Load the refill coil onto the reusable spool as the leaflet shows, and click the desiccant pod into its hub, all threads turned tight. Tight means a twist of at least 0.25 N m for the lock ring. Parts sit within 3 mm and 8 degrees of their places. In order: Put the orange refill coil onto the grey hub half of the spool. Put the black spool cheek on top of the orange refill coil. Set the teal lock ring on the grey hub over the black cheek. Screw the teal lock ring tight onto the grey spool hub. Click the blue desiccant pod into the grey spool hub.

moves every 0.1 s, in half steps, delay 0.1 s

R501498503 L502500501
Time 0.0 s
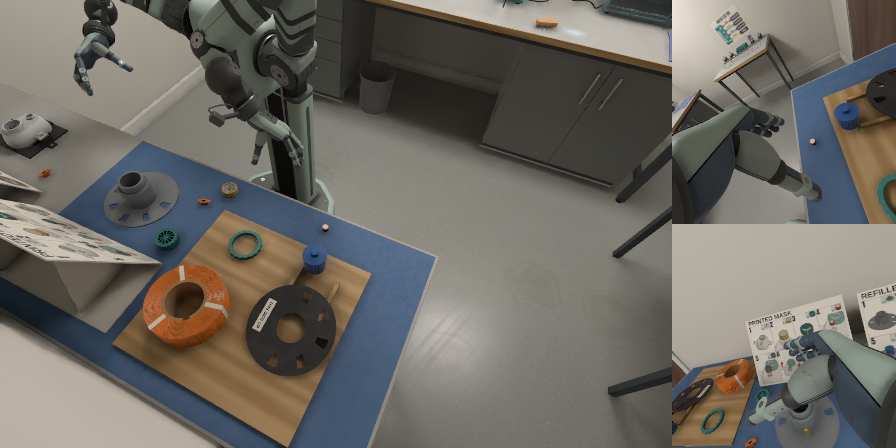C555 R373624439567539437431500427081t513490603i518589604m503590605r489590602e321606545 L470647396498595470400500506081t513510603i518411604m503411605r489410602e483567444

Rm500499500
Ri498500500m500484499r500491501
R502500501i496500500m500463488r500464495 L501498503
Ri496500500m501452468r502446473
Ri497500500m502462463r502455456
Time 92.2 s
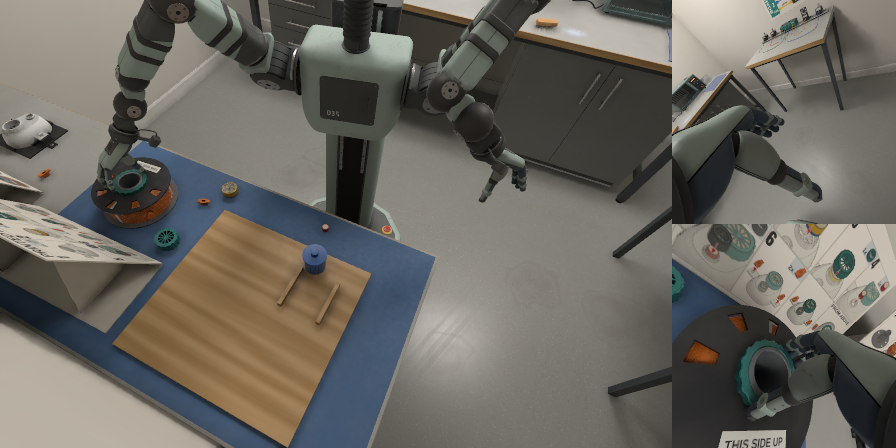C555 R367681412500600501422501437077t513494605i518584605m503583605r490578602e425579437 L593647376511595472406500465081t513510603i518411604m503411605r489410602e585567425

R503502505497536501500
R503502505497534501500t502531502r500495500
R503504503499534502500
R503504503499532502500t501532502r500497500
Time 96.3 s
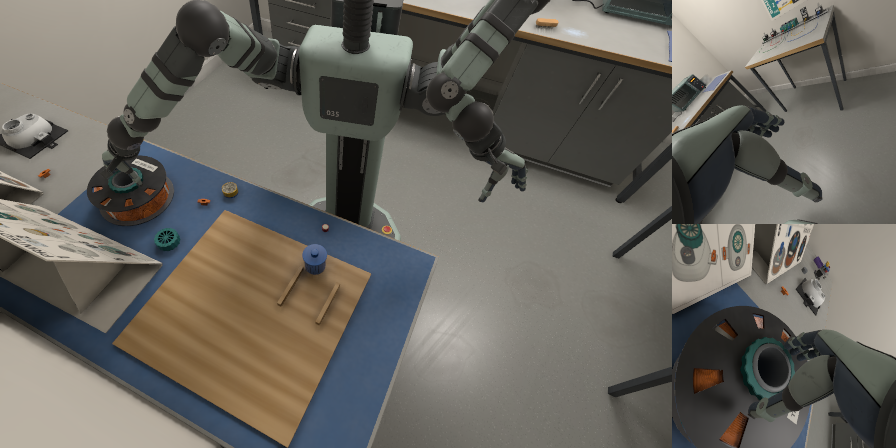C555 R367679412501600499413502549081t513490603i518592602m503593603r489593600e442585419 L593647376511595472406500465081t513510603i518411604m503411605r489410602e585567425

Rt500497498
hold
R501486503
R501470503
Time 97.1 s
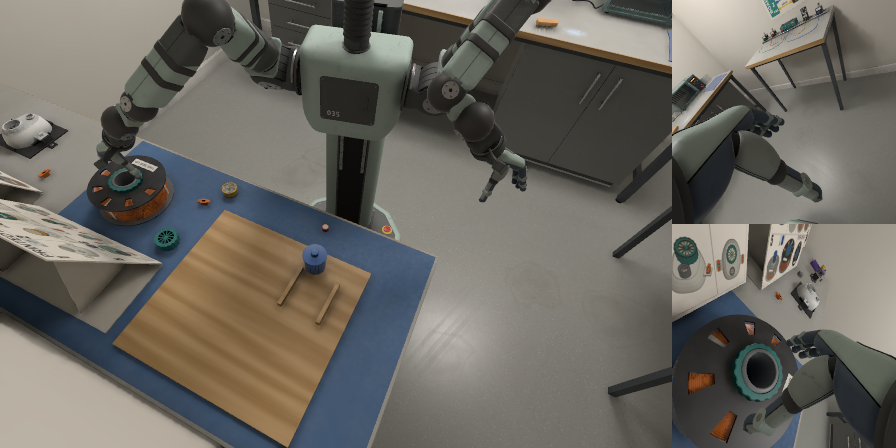C555 R367672412501600499413502548081t513484600i518595601m504596602r489596599e444582422 L593647376511595472407500465081t513510603i518411604m503411605r489410602e586567425

R500498500
hold
hold
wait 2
R499498504
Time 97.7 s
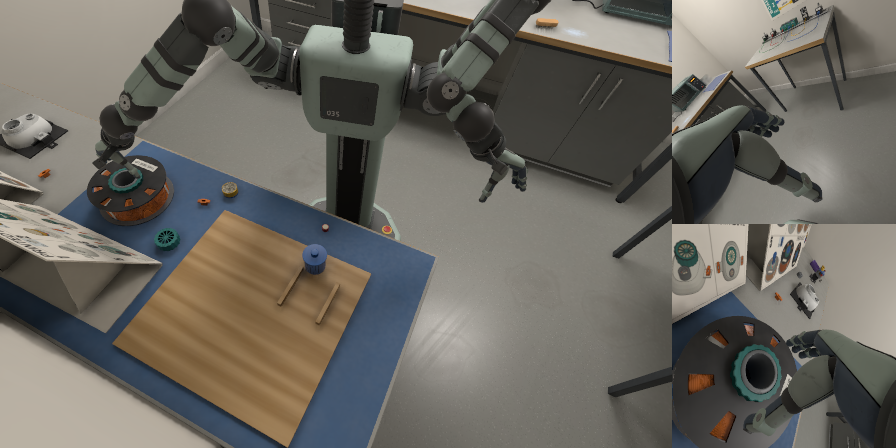C555 R367671412501600499413502548081t513484600i518595601m504596602r489596599e445582422 L593647376511595472407500465081t513510603i518411604m503411605r489410602e586567425

hold
hold
R502500501
hold
R499502502500492500500
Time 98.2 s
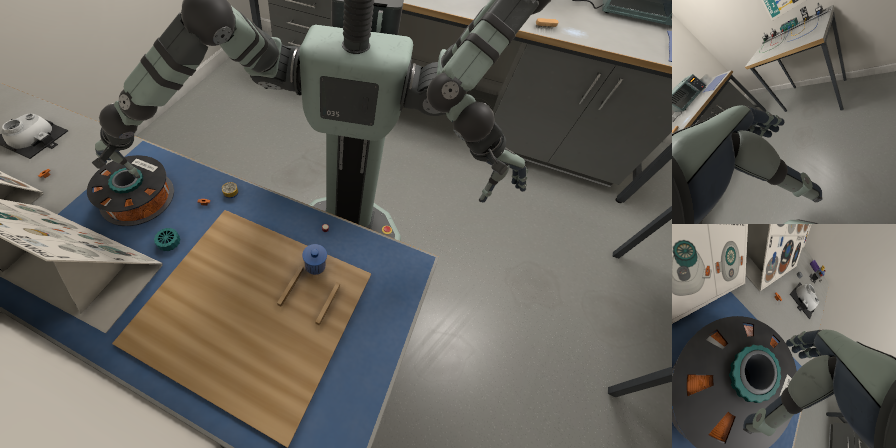C555 R367671412501600499413502549081t513484600i518595601m504596602r489596599e445582422 L593647376511595472406500465081t513510603i518411604m503411605r489410602e586567425

R497506503500478500500
R496510507500466500500
R496512507499462502500
R494512506499462502500
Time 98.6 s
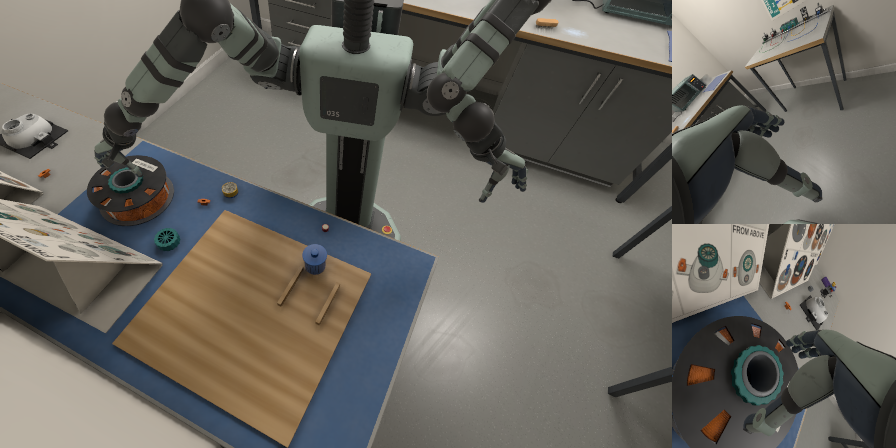C555 R366673412501600499405501531081t513484600i518595601m504596602r489596599e444581423 L593647376511595472406500465081t513510603i518411604m503411605r489410602e586567425

R494512504500462500500
R494514504500462500500
R496514505501462503500
R496514505499466502500
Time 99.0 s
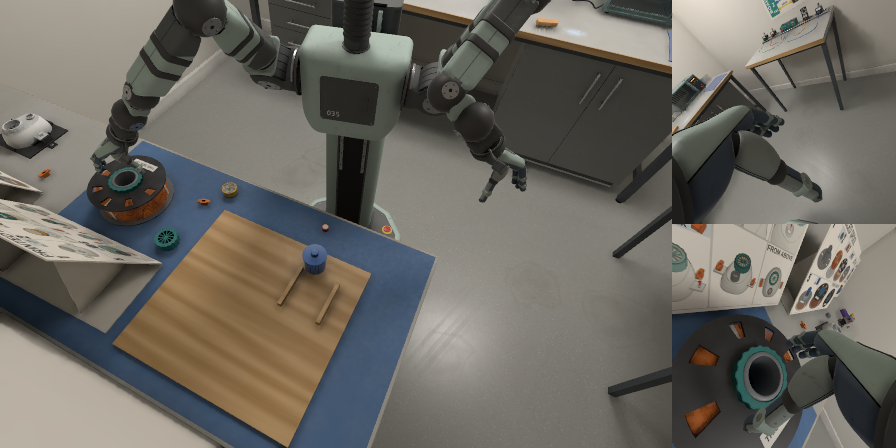C555 R365676413500600499400500503081t513484600i518595601m504596602r489596599e441580426 L593647376511595472406500465081t513510603i518411604m503411605r489410602e586567425

R496516505500472500500
R497518503500482500500
R499520502500492500500
R501518503
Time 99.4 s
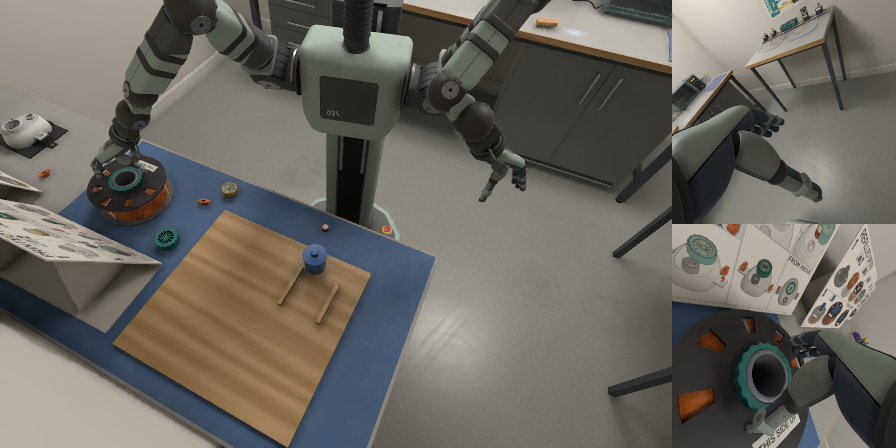C555 R364680413500600500401500484081t513484600i518595601m504596602r489596599e436580428 L593647376511595472406500465081t513510603i518411604m503411605r489410602e586567425

hold
hold
hold
Rt500502502i500497502m500498502r500497502
Rt500505504i500493504m500494504r500494503
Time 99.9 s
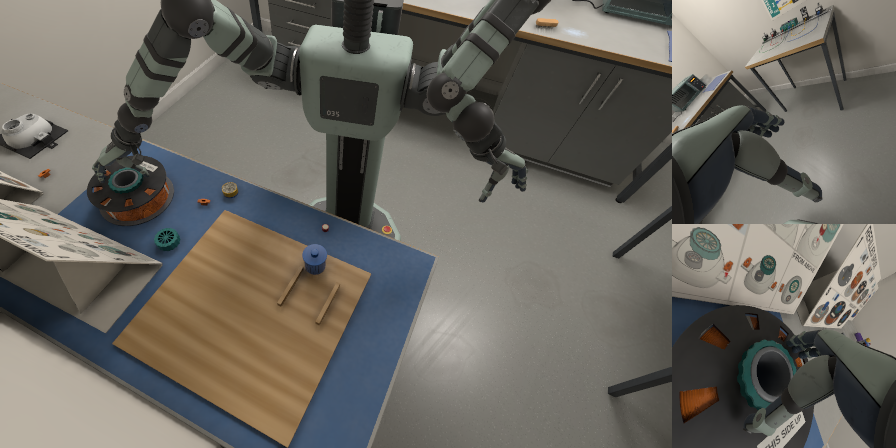C555 R364682414500600500401500484081t513484600i518595601m504596602r489596599e434581427 L593647376511595472407500465081t513510603i518411604m503411605r489410602e586567425

Rt500509504i500490504m500491503r500491503
Rt500511504i500493503m500489502r500489502
Rt500506502m500495500r500497501
Rt500497499i500503499m500496500r500497500
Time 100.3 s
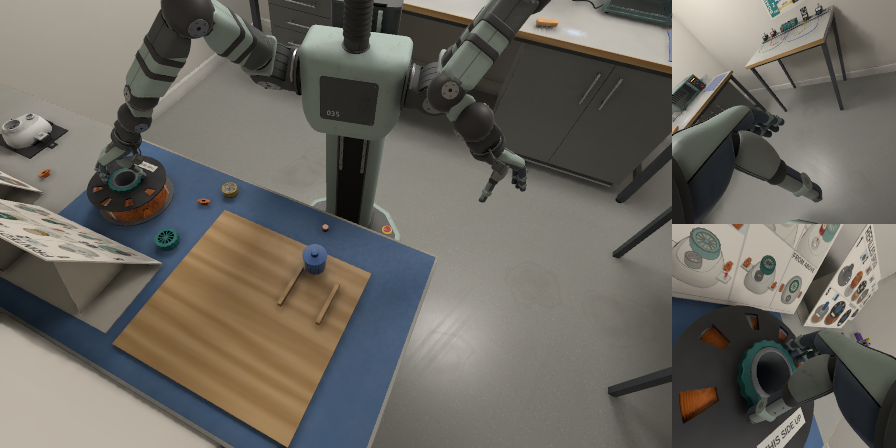C555 R364682414500600500401500484081t513491604i518588605m504586605r489585602e434581427 L593647376511595472406500465081t513510603i518411604m503411605r489410602e586567425

R501500503t500503500i500494501m500498500r500495500
R501502503t500518503i499486503m500494501
R503504503t501534502i499478503m500489501
Rt502537501i499478502m500489500
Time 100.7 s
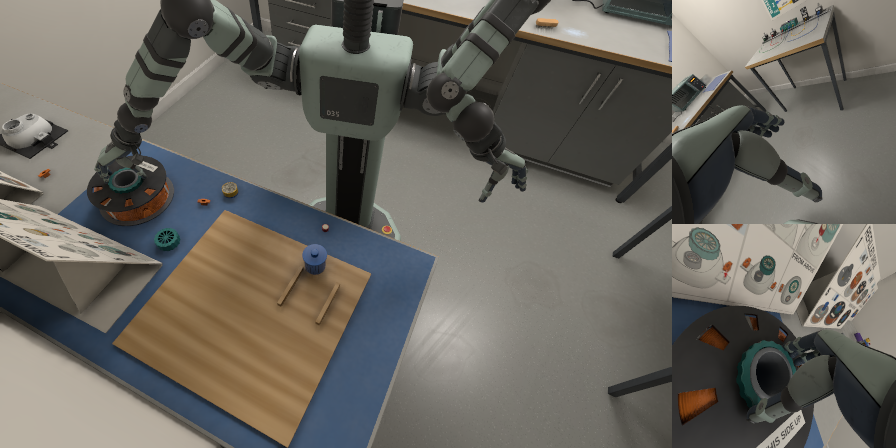C555 R364682414499600499401499484080t512492604i518585606m504584605r489581602e434581427 L593647376511595472406500465081t513510603i518411604m503411605r489410602e586567425

Rt502539501i499478501m500487499
Ri499477500r500497500
Ri499477501
R499498502500500500500t503537501i499476501m500487500
R499496502499500502500
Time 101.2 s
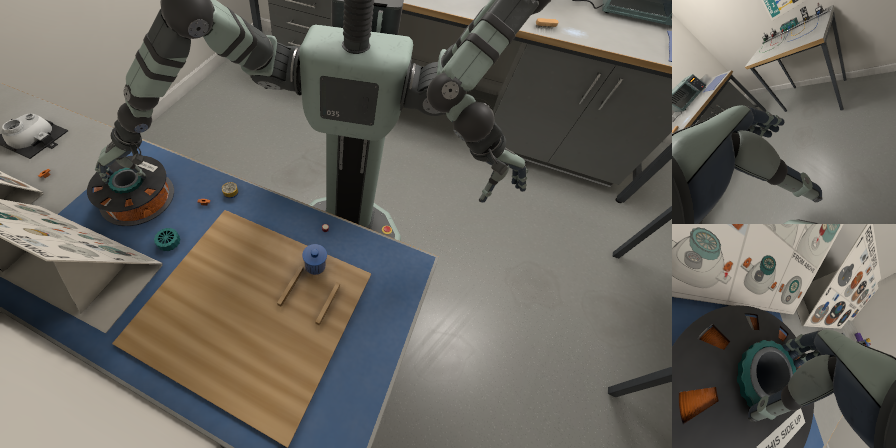C555 R364682414500600500401500484079t512493604i518585605m503584605r489578602e434581427 L593647376511595472406500465081t513510603i518411604m503411605r489410602e586567425

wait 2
R502498501t502524503i499485502m500492500
Rt500506501i500497500m500498500
Rt500499500i500501500m500501500r500501500
hold
Ri500501500m500501500r500502500
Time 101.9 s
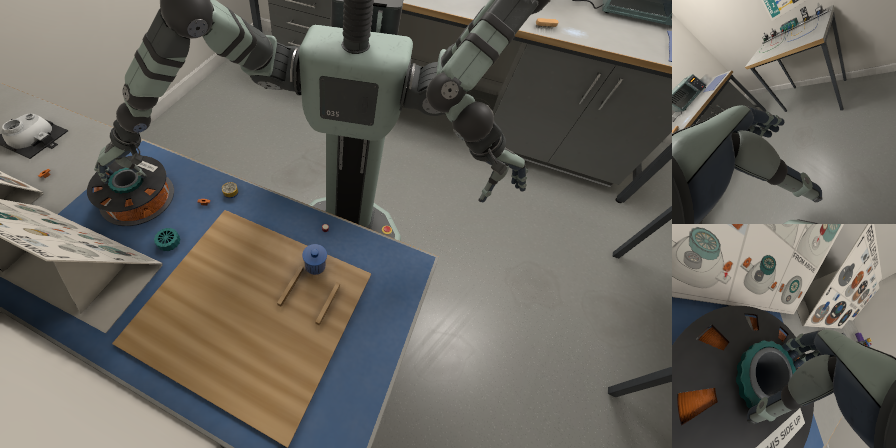C555 R364682414500600500401500484081t512491604i518585605m503584605r489578602e434581427 L593647376511595472406500465081t513510603i518411604m503411605r489410602e586567425

Rt501500500i500501500m500501500r500502500
Rt500497499i500503499m500504500r500504500
Ri500503499m500504500r500504500
Rt500497499m500503500
Rt501500500m500502500r500505500
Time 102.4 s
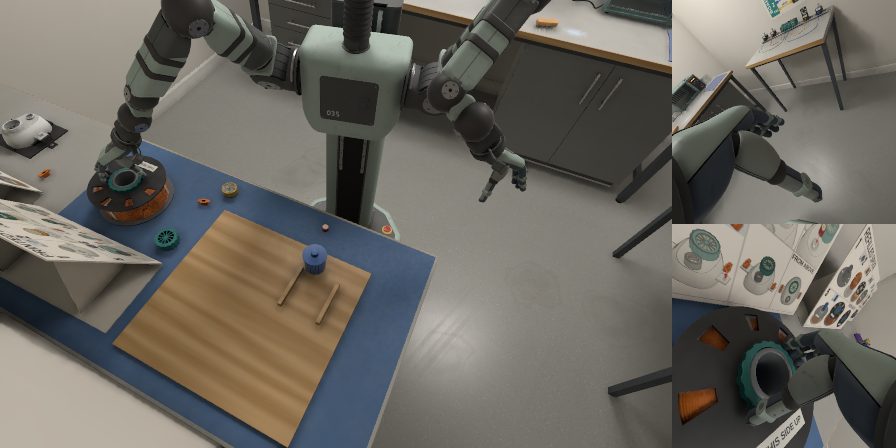C555 R364682413499600499401499484081t512488603i519589604m503588605r489582602e434581427 L593647376511595472406500465081t513510603i518411604m503411605r489410602e586567425

R501500503r500507500
R503506503501500498500i499500500
R505510504501500496500t500501500
hold
R501502503
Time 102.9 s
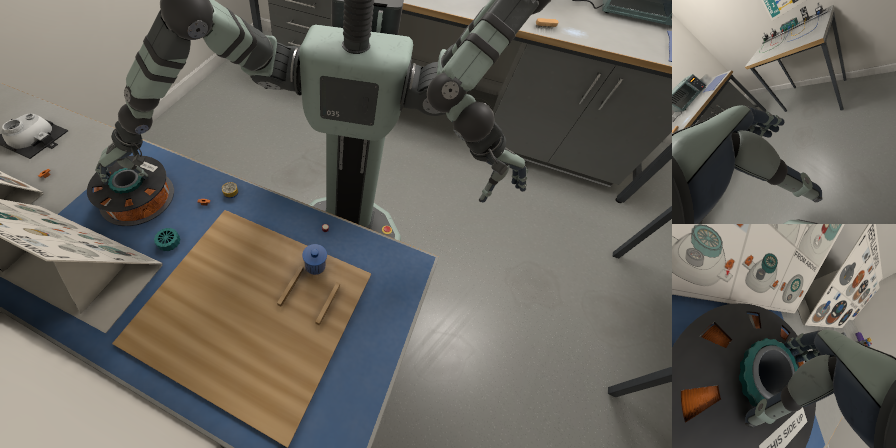C555 R364683414500600500401500484081t512489603i518590604m503590605r489590602e434582427 L593647376511595472406500465081t513510603i518411604m503411605r489410602e586567425

hold
Ri500499501
Rt500507502m500498501r500498500
Ri500496502m500496501r500495500
Ri500499500
Rt500503501m500494500r500496500
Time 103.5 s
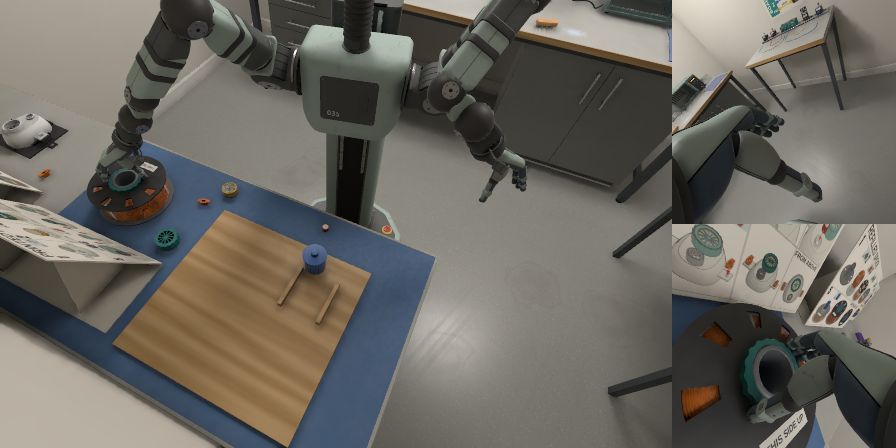C555 R364683414500600500401500484081t512492604i518590604m503590605r489588602e434582427 L593647376511595472406500465081t513510603i518411604m503411605r489410602e586567425

Ri500501500r500497500
R501504503
Rt501512502i500496501m500498501r501500500
Rt501527502i499488503m500493501r500501500
Rt502541499i499480503m500488501
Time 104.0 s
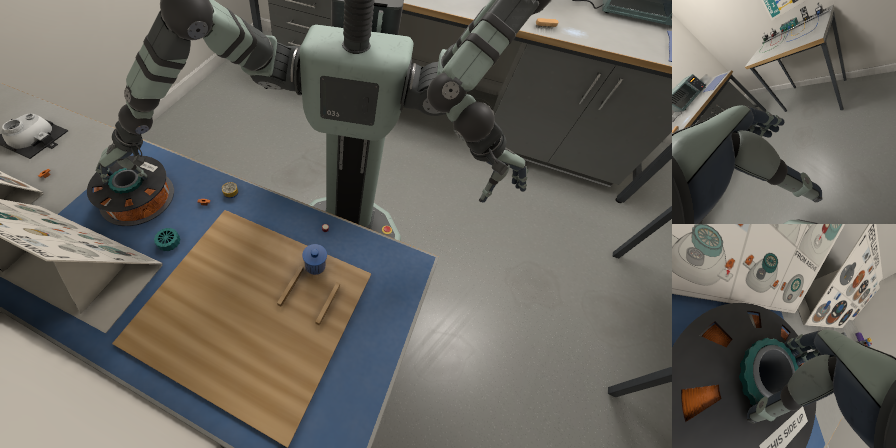C555 R364683414500600500401500484081t512493604i518590604m503587605r489583602e434582427 L593647376511595472406500465081t513510603i518411604m503411605r489410602e586567425

Rt502542498i499479504m500486501
Rm501485501
Ri499478504
hold
Rt504540498
hold
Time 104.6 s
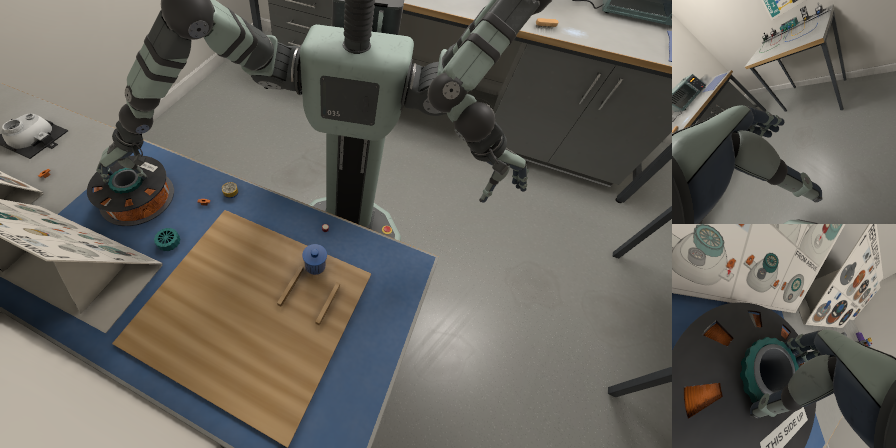C555 R365683414501600500401501484079t511496605i518589604m503587605r489584602e434582427 L593647376510595472406500465081t513510603i518411604m503411605r489410602e586567425

hold
R497500501t502526501i499486503m500491501
Rt500506501i500497501m500498500
Rt500499500i500501500m500501500
Ri500501499r500501500
Rt500501500i500501499m500501500r500502500
R499498502t500501500i500501499m500502500
Rt500501500i500503498m500503500r500503500
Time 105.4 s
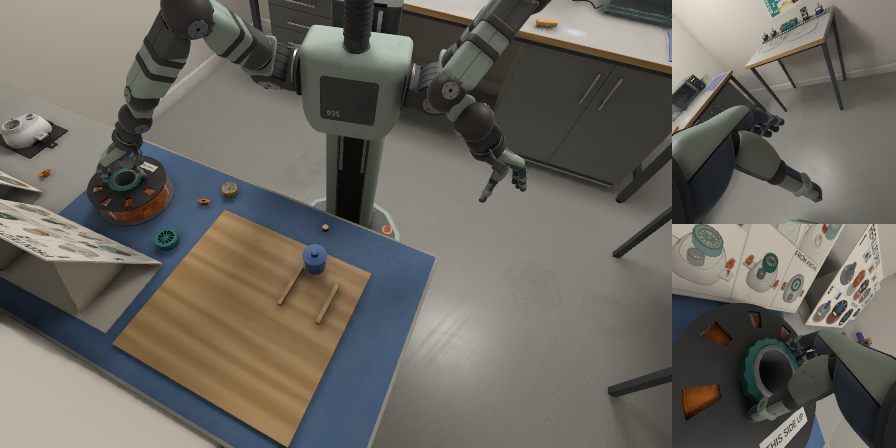C555 R364683414501600500401501484081t511493604i518590604m503588605r489585602e434582427 L593647376511595472406500465081t513510603i518411604m503411605r489410602e586567425

Rt500501500i500503497
R501496503i500504496m500501500
Ri500503497
Ri500501500
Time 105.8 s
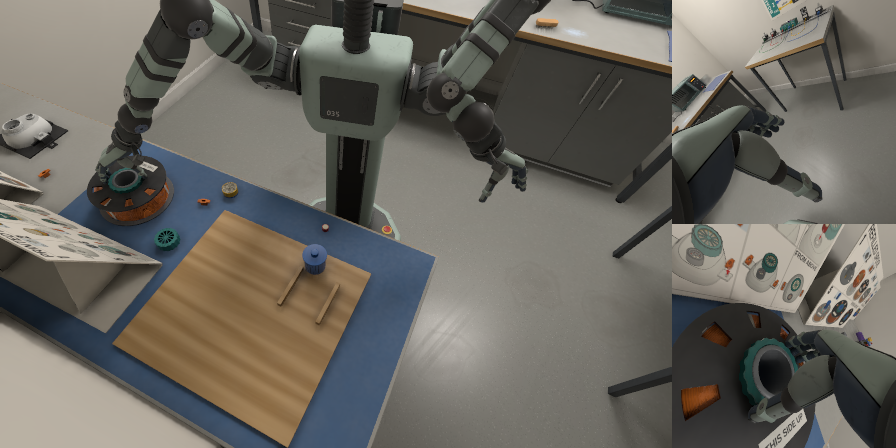C555 R364683414501600500401501484081t511492604i518592602m503591605r489587602e434582427 L593647376511595472407500465081t513510603i518411604m503411605r489410602e586567425

R499498502t500502500i500498502
R497496501499500502500t500503501i500496503
Rt501504501i500496502
R500496500t501505501i500496502
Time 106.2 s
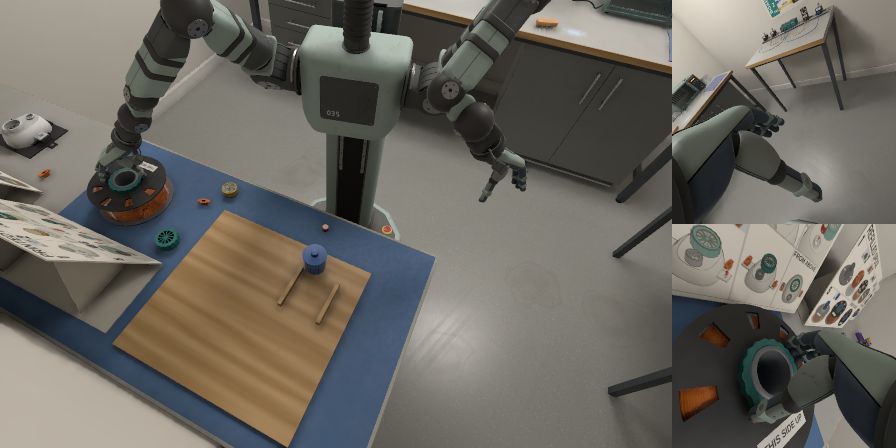C555 R364682414500600500401500484081t511492603i518591603m503590605r489587602e434581427 L593647376511595472406500465081t513510603i518411604m503411605r489410602e586567425

Rt501506501
Rt501507502
Rt501508502
hold
Rt502506502i499502500m500498501r500499500
R499500502t501502501m500495501r500496500
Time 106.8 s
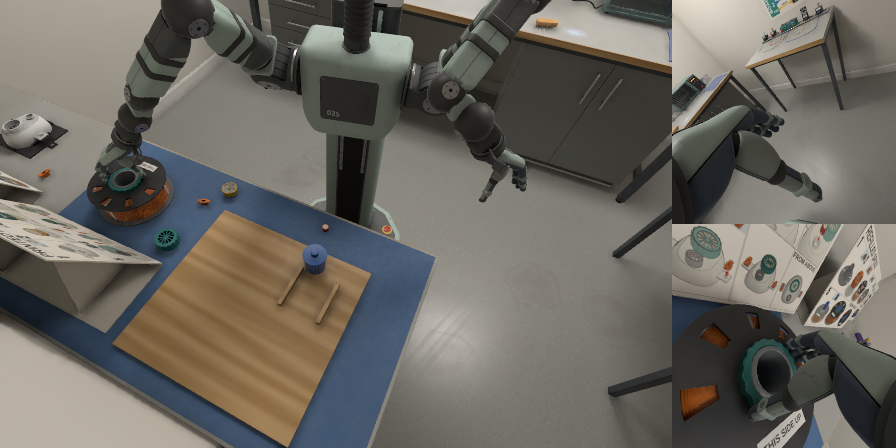C555 R364682414500600500401500484081t511494604i518589604m503590605r489587602e434581427 L593647376511595472406500465081t513510603i518411604m503411605r489410602e586567425

R499504502t501501500m500495500
R499506502t501500500m500496500r500496500
Rm500496499
Rt501515503i500493502m500498500r500499500
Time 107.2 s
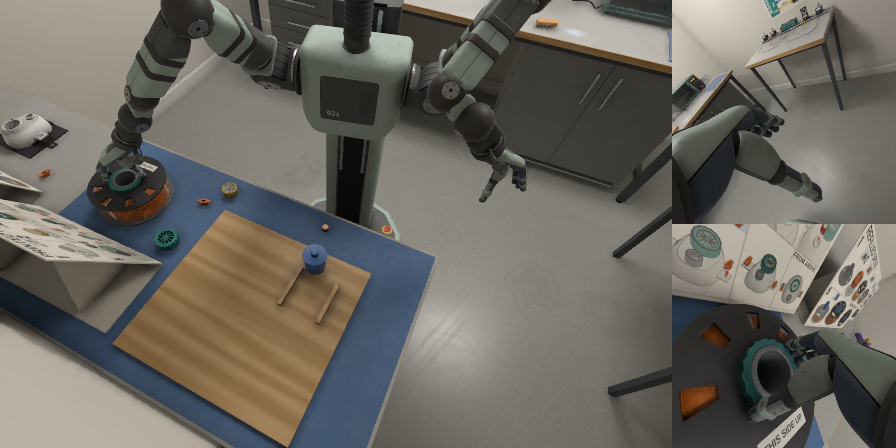C555 R364683414500600500401500484081t512492604i518589604m503586605r489584602e434582427 L593647376511595472406500465081t513510603i518411604m503411605r489410602e586567425

R502504501t502531503i500485504m500494501
Rt502544500i500478504m500490501
Ri499479504
R499506502t504542498i499478504m501488500r500499500
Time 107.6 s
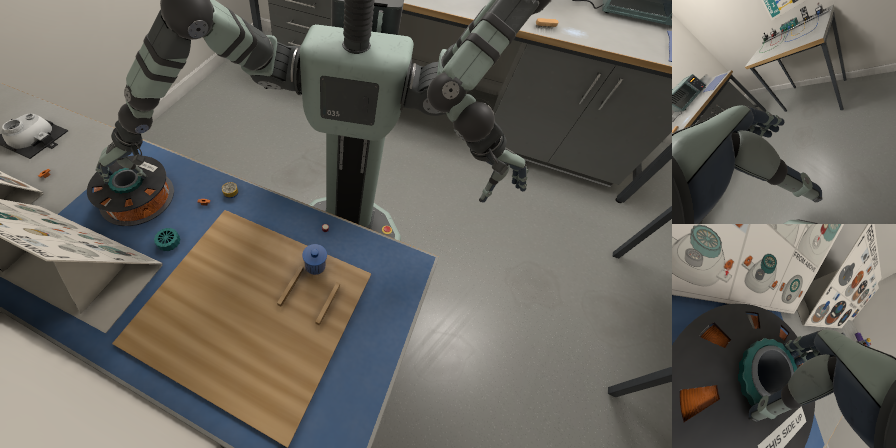C555 R364683414500600500401500484080t511494604i518588605m503585605r489583602e434582427 L593647376511595472406500465081t513510603i518411604m503411605r489410602e586567425

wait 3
R500504500
hold
hold
R499506502t505547496i498474504m500486500
Rt505548495i498473503m500485500
hold
R497508501
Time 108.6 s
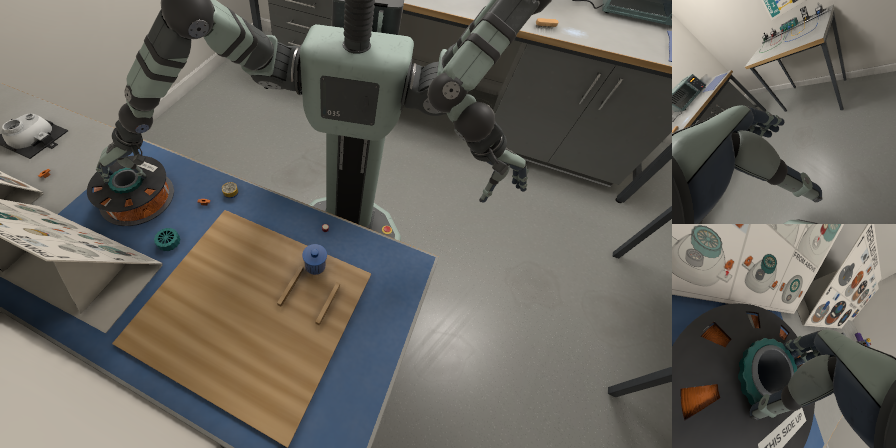C555 R364683414500600500401500484079t511495605i518588605m503585605r489582602e434582427 L593647376511595472406500465081t513510603i518411604m503411605r489410602e585567425

R497508501
hold
R497508501500510500500
R499508502500524500500
R499508502499534502500
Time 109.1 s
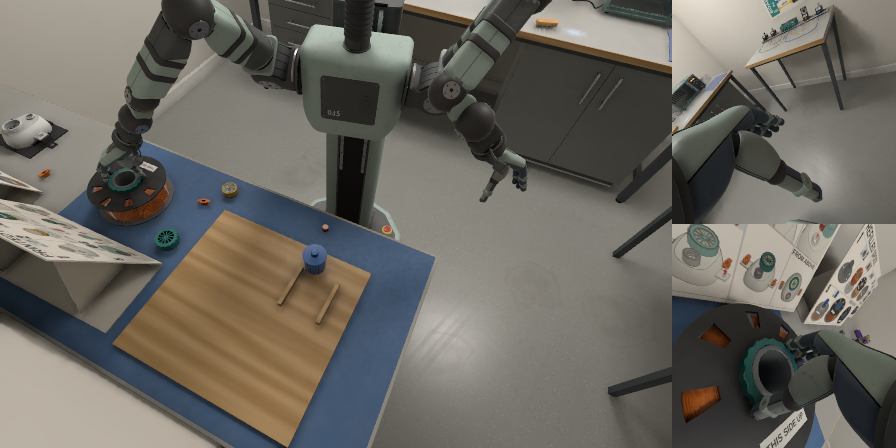C555 R364683414500600500401500488079t508495604i519587605m503586605r489582602e434582427 L593647376510595472407500465081t513510603i518411604m503411605r489410602e585567425

R499508502500538500500t511548495m500484500
R499500502500494500500t515548495
Rt518547495i496473503m498482500r500493501
hold
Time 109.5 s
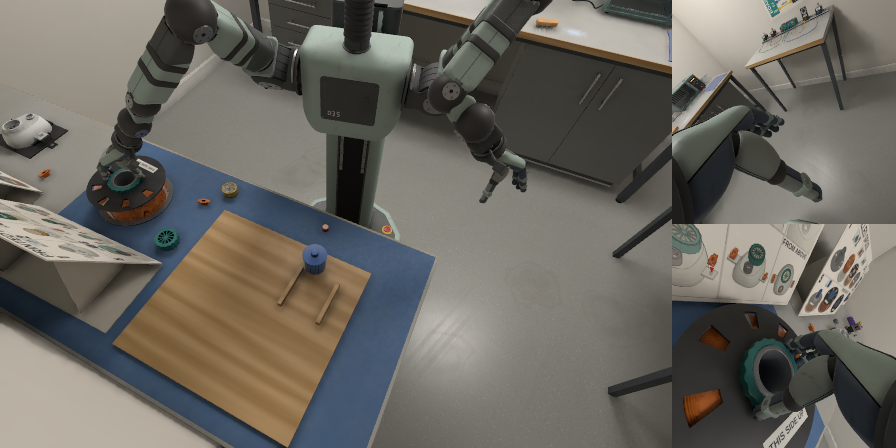C555 R364683414500600500400500495079t510496605i518588604m504586605r489582602e436583425 L593647376511595472406500465081t513510603i518411604m503411605r489410602e585567425

hold
R501502498500502500500t507547495m500484500r500497500
Rt504547495r501499500
hold
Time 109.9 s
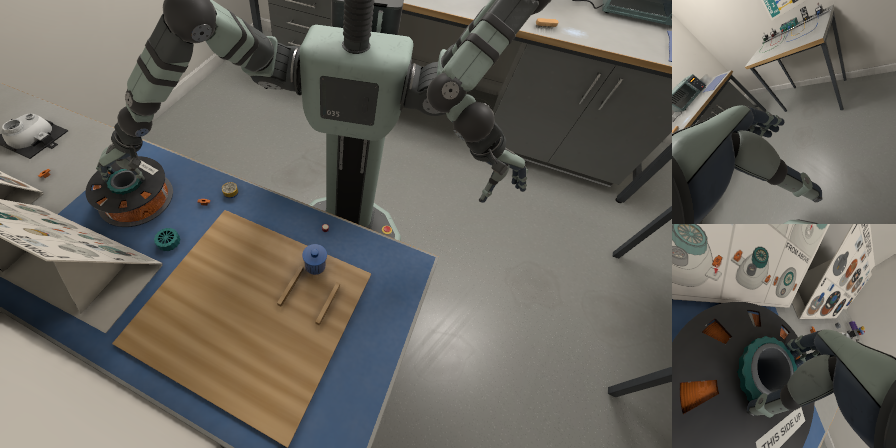C555 R364683414500600500400500494078t515496605i516588604m503585605r489579603e435582425 L593647376511595472406500465081t513510603i518411604m503411605r489410602e585567425

R501500503t502536499i500479504m500488501r501500500
Rt501512501i500493502m500496500r500499500
R501498503t500499500i499500500m500501500r499500500
R501496503i499500500
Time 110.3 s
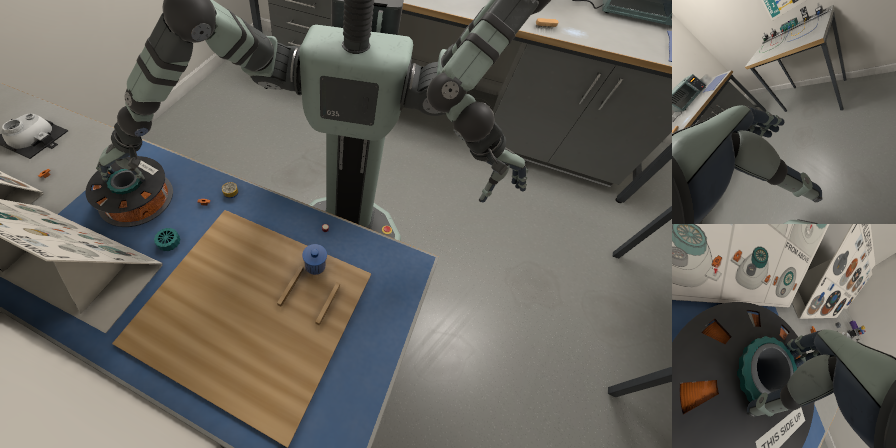C555 R364683414500600500400500494080t515495605i517589604m503586605r489579603e435582426 L593647376511595472407500465081t513510603i518411604m503411605r489410602e586567425

Ri500500499r500501500
R501496503t501500500i500500499m500501500r500502500
R502494501t501499500i500503498m500503500r500504500
R502482501t500493497i500510494m500507498r500508500
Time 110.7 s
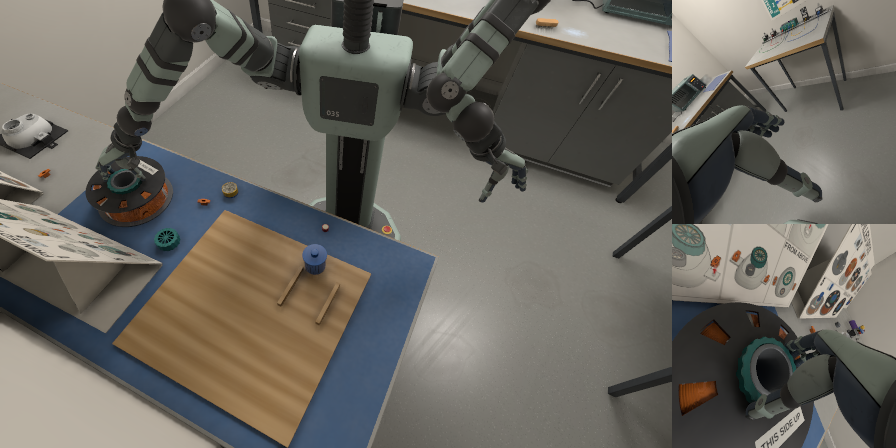C555 R364682414500600500400500495081t515493604i516590604m503588605r489581603e435582426 L593647376511595472407500465081t513510603i518411604m503411605r489410602e586567425

R502468501t499489495i501514491m500508497r501514496
R501462503t498491496i502513492r501512496
R501464503t499495497i501503497m501503498
R501478503t499499499i501497501
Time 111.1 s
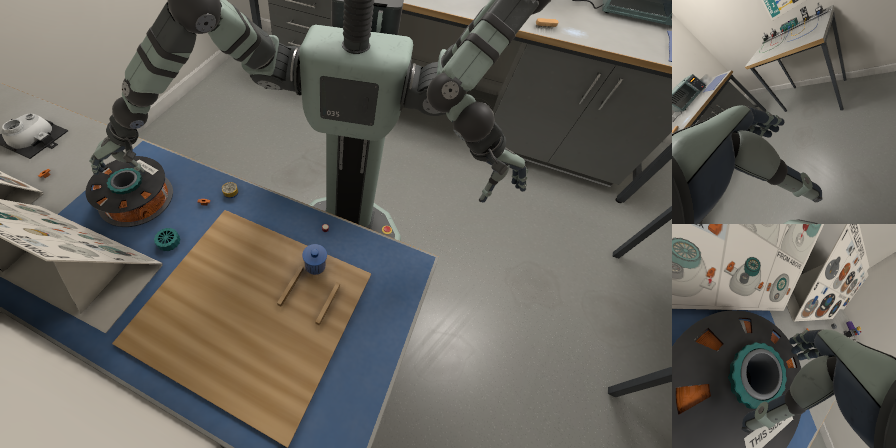C555 R364676414500600500400500495081t514483600i517602597m503595603r489594600e438579428 L593647376511595472407500465081t513510603i518411604m503411605r489410602e586567425

Ri500495503
Ri500496503r500501500
Ri500497502
hold
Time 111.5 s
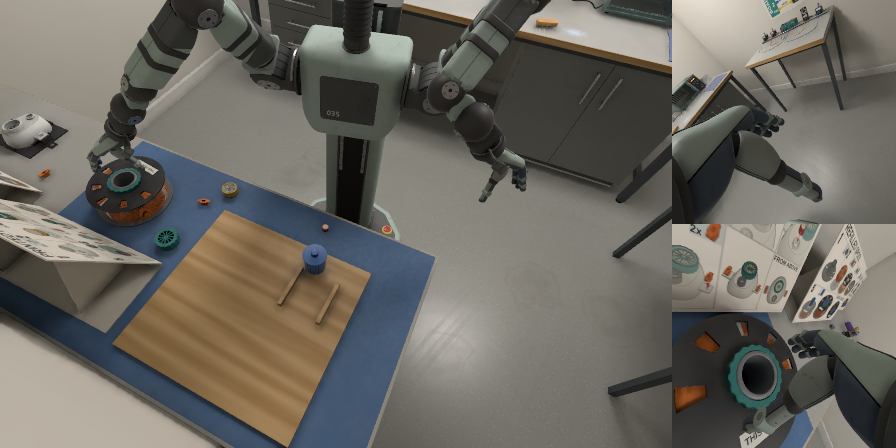C555 R364674414500600500400500495081t513484600i517597600m504596602r489596599e439578429 L593647376511595472406500465081t513510603i518411604m503411605r489410602e586567425

Ri500498501m500494501r500499500
Rt500502502i498497502m500472499r500481503
Rt499504503i496495503m500452483r501452492
Rt500506503i496494503m501449466r502441467
Rt500505502m502467466r502458458
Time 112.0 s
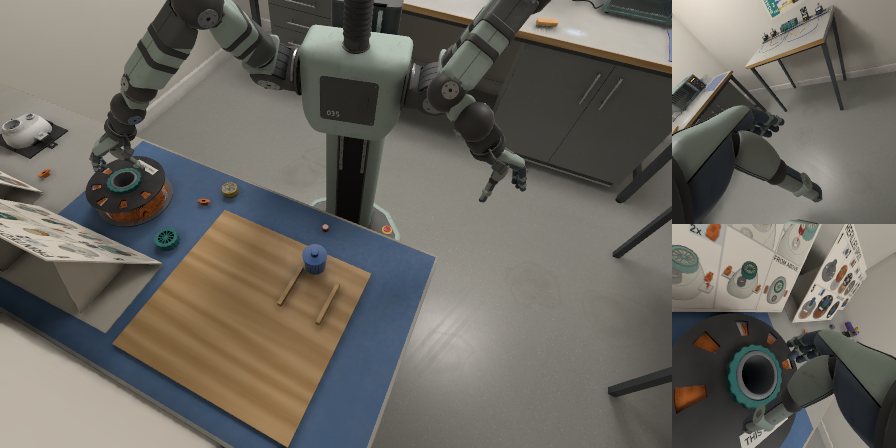C555 R364674414500600500400500495081t513484601i516594602m503570600r490577601e439578429 L593647376511595472406500465081t513510603i518411604m503411605r489410602e586567425

Rr502482467
hold
Rm500499494r500499494
R507498498500498500500t500506501i500498500r500500495
